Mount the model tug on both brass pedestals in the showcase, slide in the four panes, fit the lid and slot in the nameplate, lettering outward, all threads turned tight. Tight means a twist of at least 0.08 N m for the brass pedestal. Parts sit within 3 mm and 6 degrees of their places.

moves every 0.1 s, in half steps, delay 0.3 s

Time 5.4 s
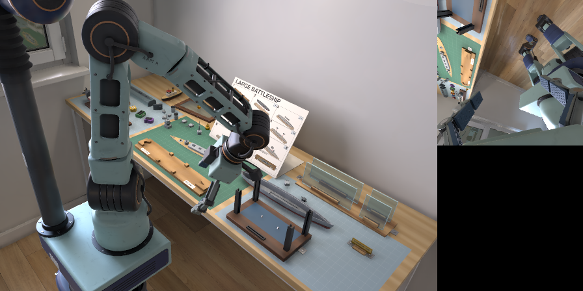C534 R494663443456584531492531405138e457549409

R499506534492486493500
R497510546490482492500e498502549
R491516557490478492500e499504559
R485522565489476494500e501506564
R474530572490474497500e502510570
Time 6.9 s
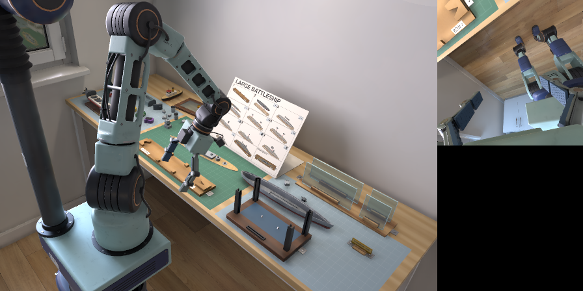C534 R471684482453587487547512413138e459558451

R488506505501498503500
R499500502
hold
hold
hold
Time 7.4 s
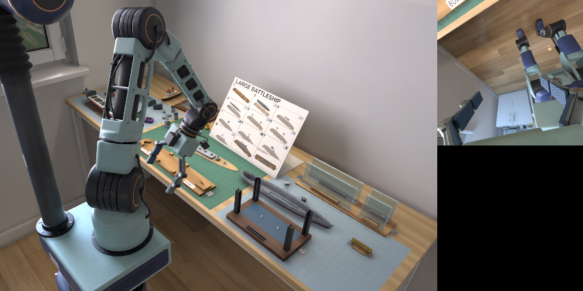C534 R460689486450585482554514417138e459562457

B501501500
B502504500
B504509500
B506513499
B509517499
B511520499
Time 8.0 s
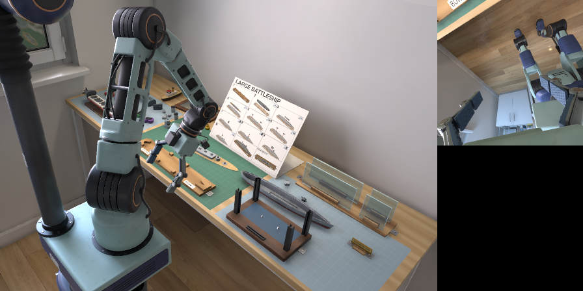C534 R460689487450585482554515417138e459562458

B512523499
B513526498
B515530498
B517532498
B518534499
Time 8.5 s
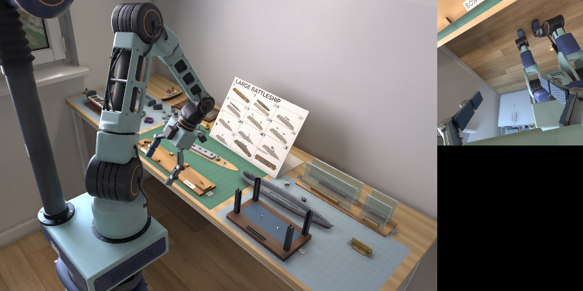C534 R457689497450585482554515417138e456562468

B518535498
B518537498
B519538498
B520538498
B520537498
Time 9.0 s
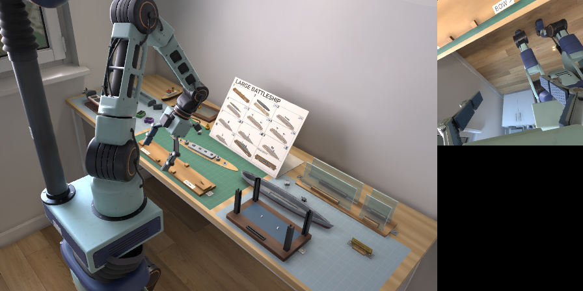C534 R452689514450585483553515417138e451562487

B519537498
B519537498
B518536498
B517534498
B516531499
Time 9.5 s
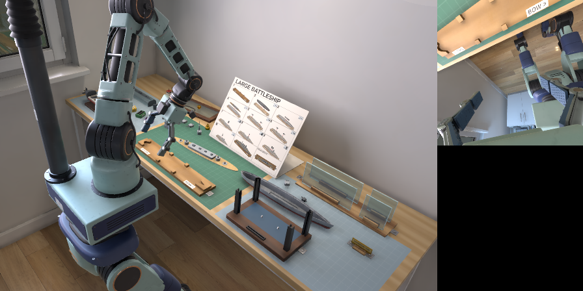C534 R447689536449585483553515416138e444562509

B515528499
B513526499
B512523498
B510520499
B508516499
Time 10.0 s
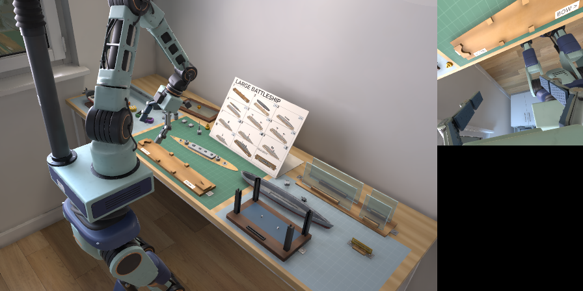C534 R441689558449585483552514416138e439562528

B506512499
B504508500
B502504500
hold
hold
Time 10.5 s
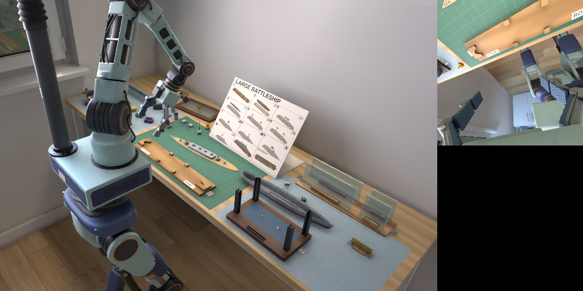C534 R438689568449585483552514416138e436562539

hold
hold
R482500524510486494460
R462500548523472488460
R444500568531460481460
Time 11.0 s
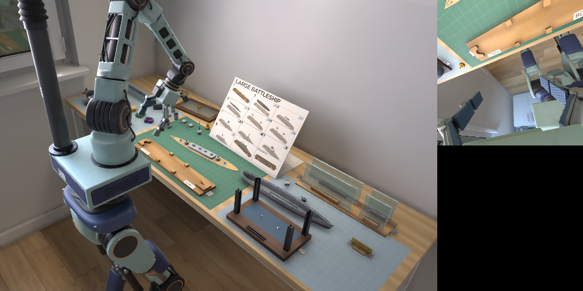C534 R437689569449585484552515416138e436562540

R440502579536452476460
R436500586535446478460
R432502586531446481460
R436514583526446482460
R438530580522444480466
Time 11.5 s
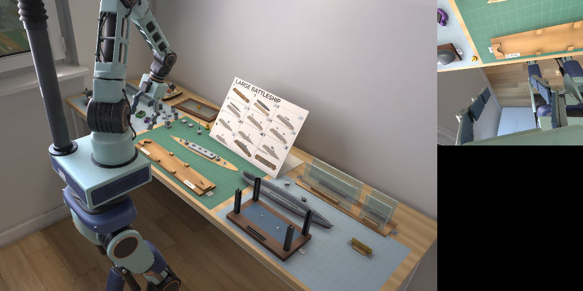C534 R427689583465593490575521437099e428559537

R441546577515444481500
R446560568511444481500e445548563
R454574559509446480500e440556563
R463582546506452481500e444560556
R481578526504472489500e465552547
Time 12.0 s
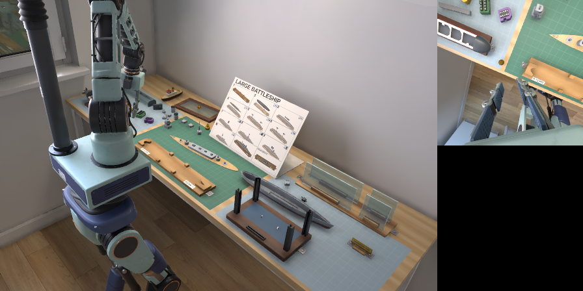C534 R411694603485599498598515484037e417564545

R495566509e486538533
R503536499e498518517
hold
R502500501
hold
